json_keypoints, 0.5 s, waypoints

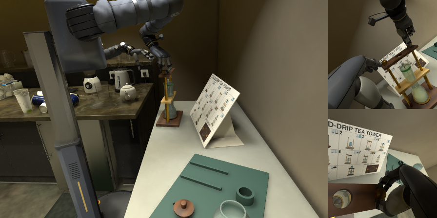R 431 -16 1182, 0 1 -100, 41 -91 -1, 22, tips 13 27 124, 23 64 125, 5 64 124, -10 43 56, -22 42 51. L 405 256 1191, 20 -52 -83, -53 65 -54, 96, tips 15 12 123, 21 -106 124, 4 -106 125, -13 -107 122, -28 -104 102. Camera 27 -992 1383, 34 86 -37, 92 -39 -7
{"right": {"points": [430.7, -16.8, 1301.7, 422.1, 3.0, 1181.8, 439.2, -35.0, 1181.6], "thumb": [12.8, 27.1, 124.3], "index": [23.4, 64.1, 125.0], "middle": [5.4, 63.5, 124.4], "ring": [-10.1, 43.2, 55.8], "little": [-21.9, 42.0, 50.9]}, "left": {"points": [380.2, 319.1, 1290.2, 373.7, 294.1, 1159.5, 435.6, 218.7, 1222.3], "thumb": [15.1, 12.0, 123.1], "index": [21.1, -105.7, 124.2], "middle": [4.0, -106.2, 125.3], "ring": [-12.5, -106.9, 121.5], "little": [-28.1, -104.4, 102.2]}}

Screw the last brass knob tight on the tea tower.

{"right": {"points": [433.6, -16.2, 1301.6, 420.7, 5.5, 1181.7, 446.3, -36.7, 1181.5], "thumb": [14.2, 23.7, 124.3], "index": [23.4, 67.8, 125.0], "middle": [5.4, 67.5, 124.4], "ring": [-10.1, 41.7, 58.8], "little": [-21.4, 40.5, 52.9]}, "left": {"points": [381.0, 319.2, 1289.9, 374.4, 294.1, 1159.1, 436.3, 218.7, 1221.9]}}
